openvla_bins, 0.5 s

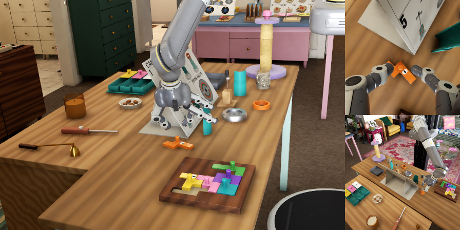R 12 25 1327, 9 68 73, 98 -18 4, 35, tips 0 -30 175, 30 124 157, 0 28 178, -30 123 159. Base. Camera 613, -6 -92 -38

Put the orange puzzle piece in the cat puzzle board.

131 156 139 128 125 128 43 128 132 128 128 129 128 128 123 128 128 127 128 128 128 128
